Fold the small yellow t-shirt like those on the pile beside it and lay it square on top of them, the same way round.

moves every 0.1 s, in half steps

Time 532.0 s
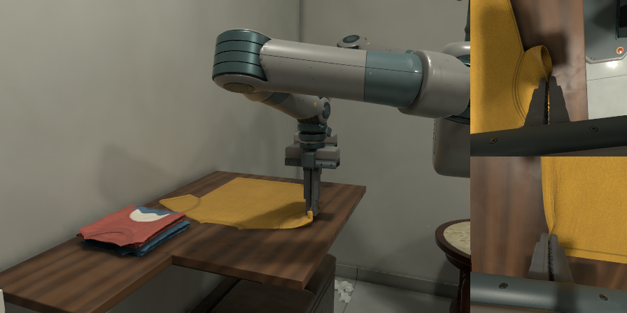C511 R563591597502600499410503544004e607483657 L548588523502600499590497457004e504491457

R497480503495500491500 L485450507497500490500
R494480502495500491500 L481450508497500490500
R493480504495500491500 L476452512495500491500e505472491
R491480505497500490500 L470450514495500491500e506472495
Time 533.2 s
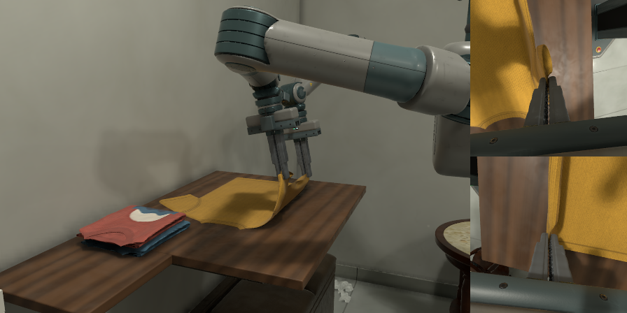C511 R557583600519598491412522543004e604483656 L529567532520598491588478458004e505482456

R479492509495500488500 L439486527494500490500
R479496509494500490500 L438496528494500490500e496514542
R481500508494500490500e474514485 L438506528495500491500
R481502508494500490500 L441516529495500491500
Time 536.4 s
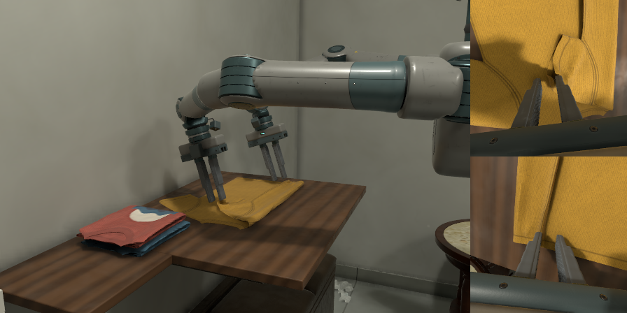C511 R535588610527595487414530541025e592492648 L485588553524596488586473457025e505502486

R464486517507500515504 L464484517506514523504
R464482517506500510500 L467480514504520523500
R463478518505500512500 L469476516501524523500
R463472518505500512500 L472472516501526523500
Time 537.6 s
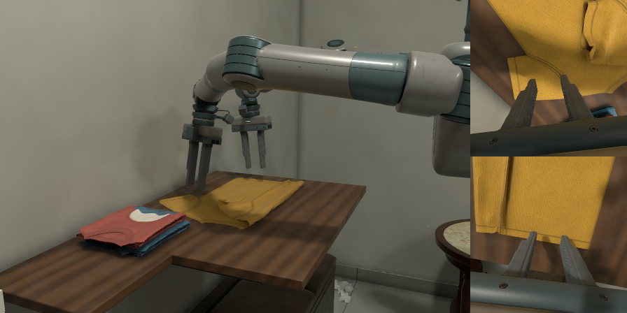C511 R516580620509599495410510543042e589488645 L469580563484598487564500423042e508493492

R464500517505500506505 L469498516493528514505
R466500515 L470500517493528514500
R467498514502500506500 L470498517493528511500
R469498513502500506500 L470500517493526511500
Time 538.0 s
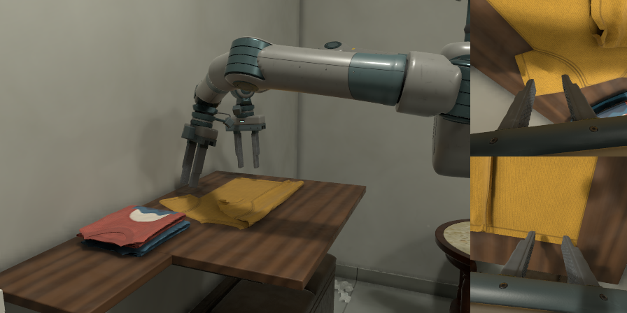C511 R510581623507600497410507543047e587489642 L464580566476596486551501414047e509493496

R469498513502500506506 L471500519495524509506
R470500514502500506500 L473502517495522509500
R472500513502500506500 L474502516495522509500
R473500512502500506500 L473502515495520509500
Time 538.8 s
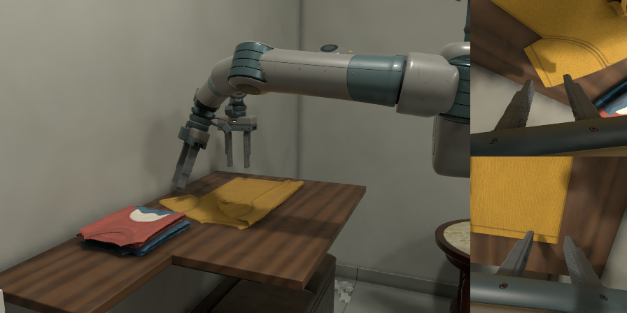C511 R502581626502600499410502543053e583492639 L456581570465593487533500406053e511495502

L502498499
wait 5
L503496497
hold
hold
hold
R500508500 L498508501
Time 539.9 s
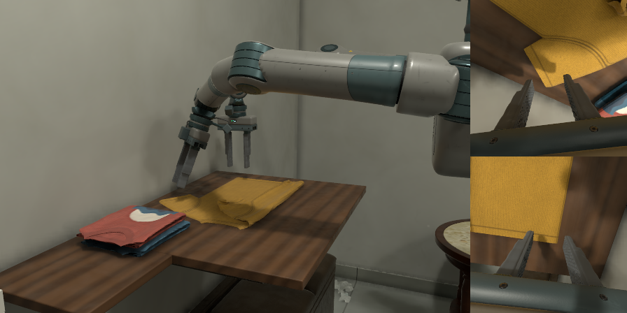C511 R502581627502600500410502543053e583492639 L456581570465593488533500406053e511495502

R496522501e487520487 L494518502
R490540503498500501500e477532482 L488536507
R485550507 L484546508498498501500
R485550507 L484546508
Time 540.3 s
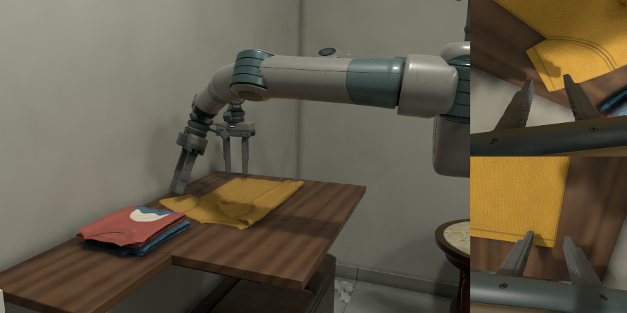C511 R500587628502600499410502543053e581495637 L454587572465593487533499406053e512499505

R488542505 L487536506
R494524502 L494522502
hold
hold
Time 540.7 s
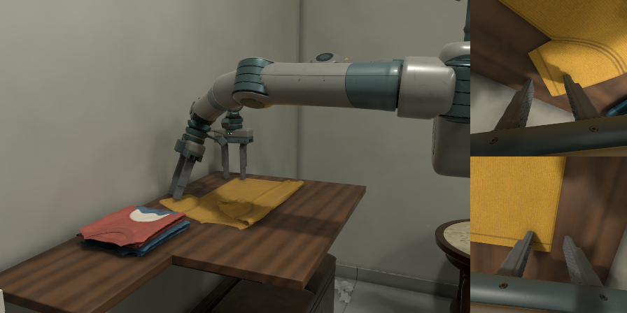C511 R499592628502600499410502543053e580499636 L453591573465593486534499406053e513504508

R502498499 L502498499500500500500
hold
hold
hold
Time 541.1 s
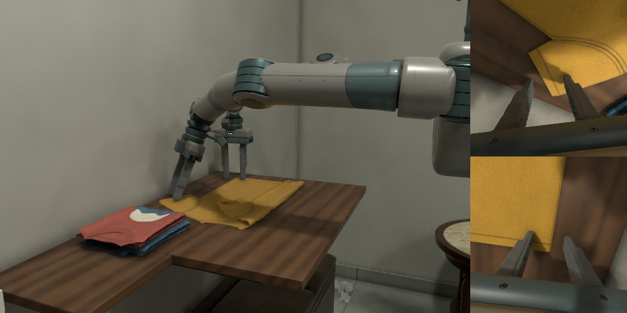C511 R499592628502600499410502543053e580499636 L453591573465593486534499406053e513504508

L503498497
R503500497 L502500496
R502504499 L500502497
R502506499 L500504497
R502506499 L500504497
R503506497
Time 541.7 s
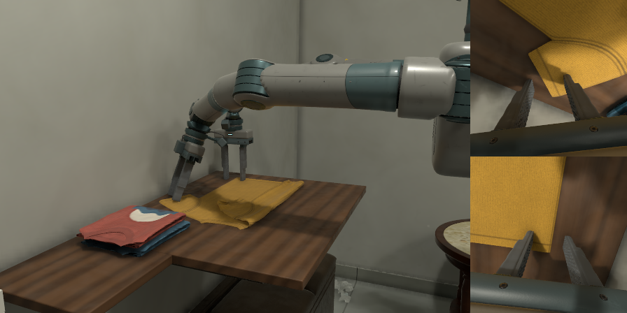C511 R499593628502600499410502543053e579500636 L452592573465593486534499406053e513504508

R503506497
L500500497
L500502497
hold
L500502497
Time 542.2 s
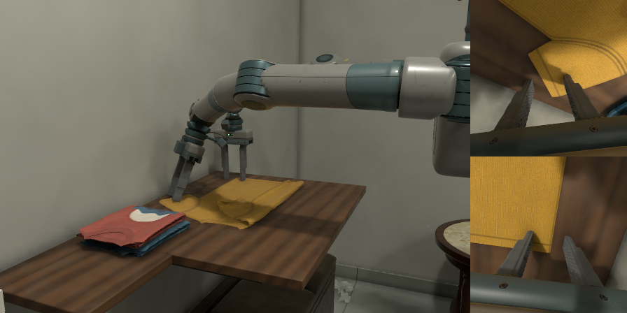C511 R499593628502600499410502543053e579500636 L452592572465593486534499406053e513505509

hold
L500504497
hold
R503504497
L500502497
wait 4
R505504496 L501502494
R509504495501500502493 L504502492500500500493
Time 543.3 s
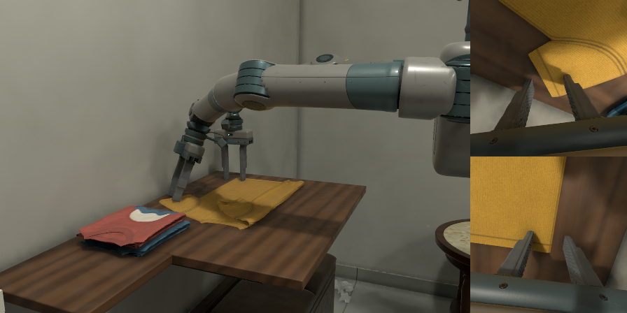C511 R499593628502600499410502543052e579500636 L452592572465593486534498406052e514505509

R510504494 L504502489
R510504494501500502494 L504502489500500500493
R510504494 L504504489
R510504494500500500494 L504504489501500502494
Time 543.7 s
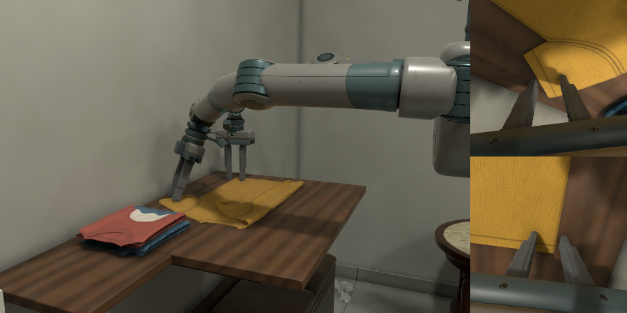C511 R500593628501600499410501543039e580499637 L452592571465593486534498406039e513504508

R512504495 L504504486
R512504495500500500493 L504504486500500500493
R512504493 L504504486
R510504494500500500494 L505504488502500499494
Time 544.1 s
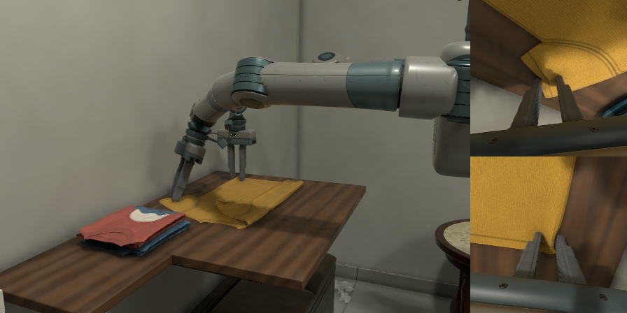C511 R501593627501600499410502543026e581498638 L453592570465593486534498406026e512504506

R510504494 L505504488
R510506494500500500494 L505504488500500500494
R512504493 L505504488500500500500
R512504495500500500495 L505506488500500500495
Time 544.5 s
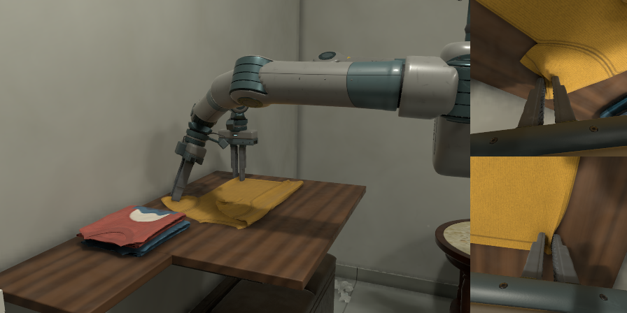C511 R502593626501600499410501543013e582498639 L453592568465593486533499406014e511503504

R512504495 L505504488
R512506495500500500495 L504504489500500500495
hold
L502504493
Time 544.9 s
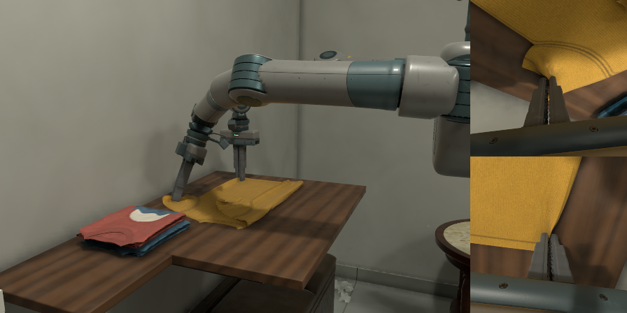C511 R504593626501600499410501543004e583497640 L454592567465593486533499406004e511502502

R506504498
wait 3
R503506497
hold
hold
R506498498503500503500 L505488493504494499500
R506490498505500506500 L508474494510488499500
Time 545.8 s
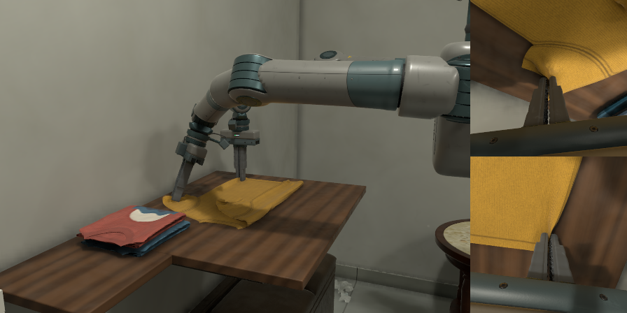C511 R504593626501600499410501543004e583497640 L454592567465593486534499406004e510502502

R507484496505502509500 L511458491514482501500
R509478495506502510500 L514450491517480502500
R509474495507502512500 L518448490517480502500
R510476494507500512500 L519450489516478500500
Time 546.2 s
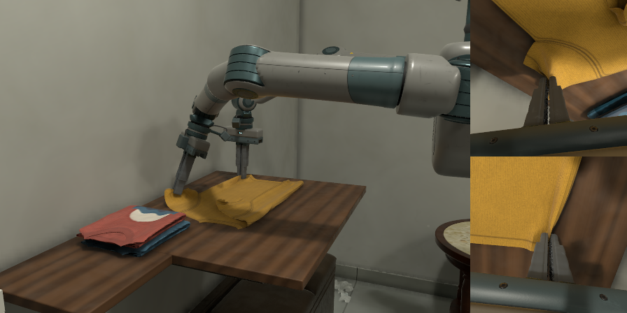C511 R505590625495600503410495544004e586493643 L456585566465593491543507410004e509496495

R510476494506500510500 L524450488516478500500
R512478493505500512500 L527450485516478500500
R516478492505500512500 L536450483517478502500
R518478490505500512500 L540452479518478500500
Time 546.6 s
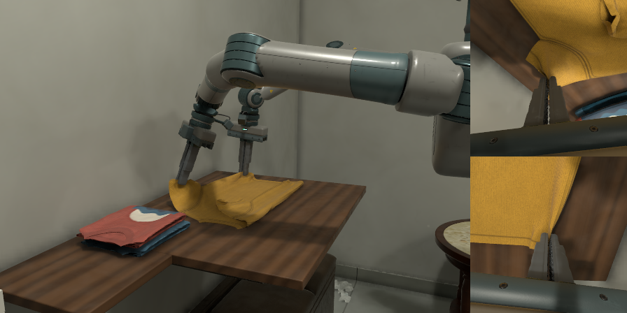C511 R506587624489599506411487544004e590488645 L460577564466594495554515417004e507490488

R522480489506500510500 L546454477520476502500
R522480489505500512500 L549458475521474501500
R524480488506500513500 L554460474521472501500
R525482487506500513500 L558462473521472501500
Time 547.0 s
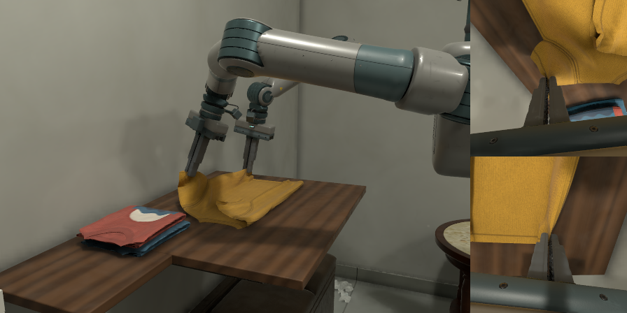C511 R510584623482598509412480543004e594484648 L467570560465594501565525428004e506484478

R527484488507500515500 L561466470521472501500
R528488487507500515500 L564472467521472501500e501474445
R528492484507500515500 L567484468521472501500
R530496486507500515500 L567494468523470499500
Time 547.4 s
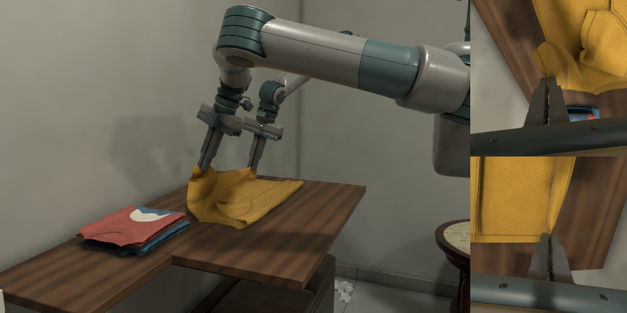C511 R514582621474596513414471542004e598480650 L477566555464593507575533442004e506480469

R530502486506500513500e516510516 L567508468523470499500
R527504485507500515500e514520517 L565514469523470499500
R527506485507500515500 L562522472521472501500
R525508487507500515500 L558524473521472501500
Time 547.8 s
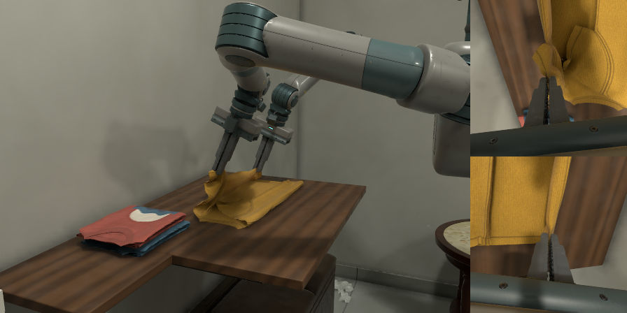C511 R518583619467593517417463541004e601481653 L487568550462592513583540460004e506480461

R524510488506500513500 L554528474521472501500
R522512489507500512500 L552532475521474501500
R521514491506500510500 L546538477520476502500
R519514492507500512500 L541540481518476500500
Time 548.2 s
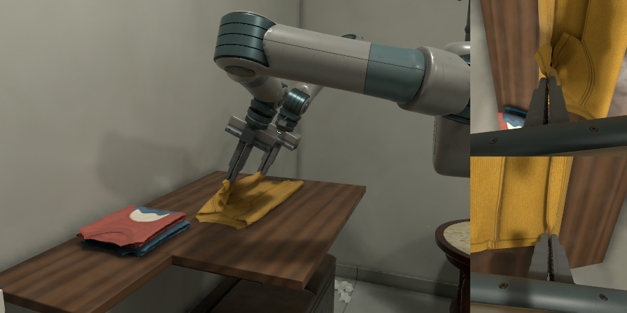C511 R522585617460589520420455539004e603483655 L495573546459590517587544478004e505485456

R516514492505500512500 L536540483517476502500
R513514494505500512500 L530540486517476502500e493542495
R510514494505498512500 L524540488517478502500e495542497
R509514495505498512500 L518540490517478502500
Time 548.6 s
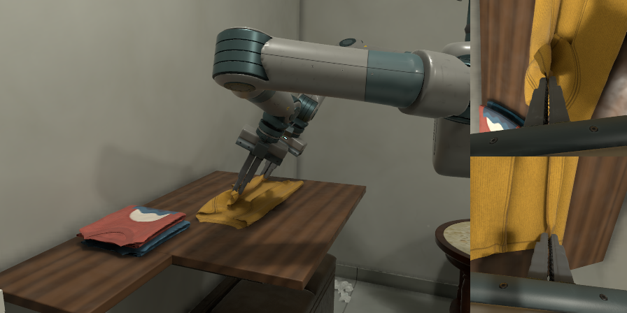C511 R524587616455586523423449538004e603487656 L500580544456587520589546494004e504492455

R507514496506500510500 L516542492517478502500
R507516496506500510500 L513540494516480500500
L510528497511486501500
R503504497502500506500 L506514498
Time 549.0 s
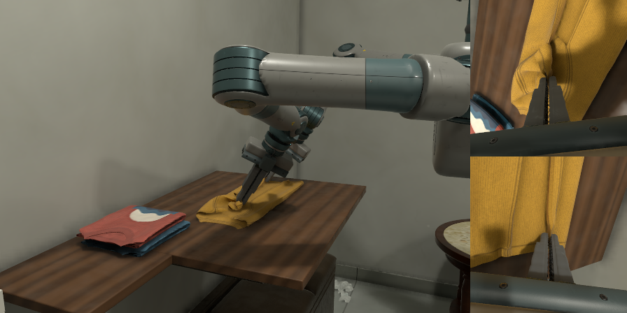C511 R525590616450583525426444536004e603491657 L502586543453586523588546508004e503499455

hold
hold
hold
hold
L503498497501498502500
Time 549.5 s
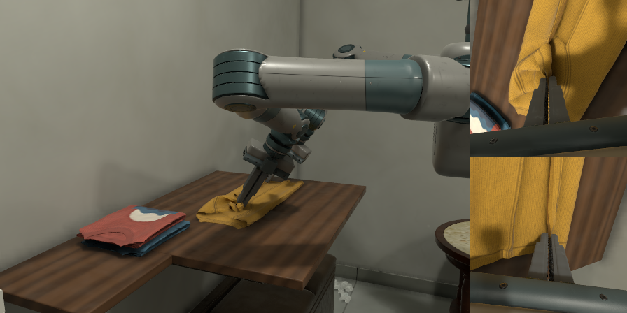C511 R525590615449582525426443536004e603492657 L503587543453585523588547509004e503500455

L507498496503498503500
L515498493505498506500
L519498492508496509500
L522498489508496509500
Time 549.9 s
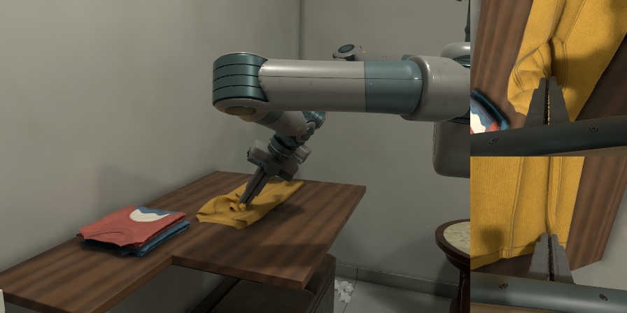C511 R525590615449582525426443536004e603492657 L505587542449583525586549512004e503502454

L522496489509496511500
L521496491508496509500
L518496493
L510496497504498505500e499504506
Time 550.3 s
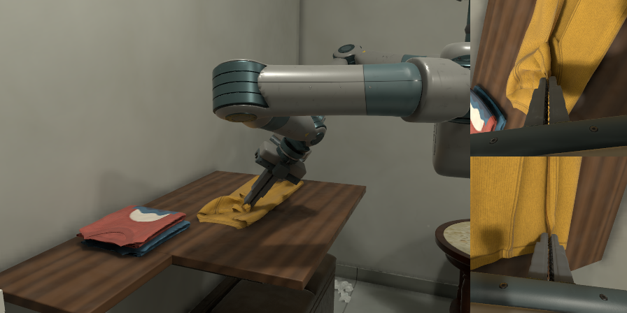C511 R525590615449582525426443536004e603492657 L507587541445579527584552515004e503505455

Re495494497 Le502496506
hold
L502498499
hold
